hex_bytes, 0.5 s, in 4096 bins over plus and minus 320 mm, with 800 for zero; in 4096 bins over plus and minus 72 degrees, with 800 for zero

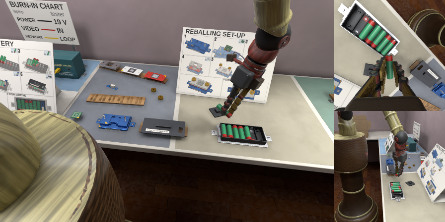R 226 460 500, -19 98 2, -79 -14 -60, 17. Base. Camera 569, 1 69 73, 100 -2 0

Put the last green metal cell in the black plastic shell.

A3164482B7C27DFB95FFB800800800
